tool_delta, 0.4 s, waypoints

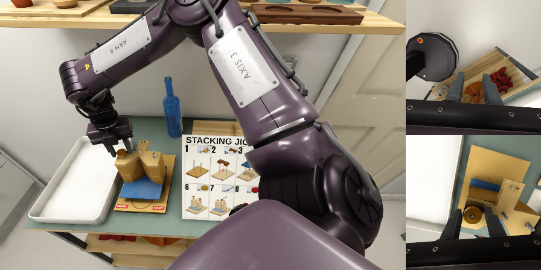R -264 474 382, 0 100 0, 96 0 29, 38. L -430 480 -37, 0 100 1, -75 0 66, 30. Base. Head -49 46. Camera 1511, 0 72 69, 100 0 0

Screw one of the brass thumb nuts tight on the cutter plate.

R500500500500500505480 L499500500501500500500 B500500500
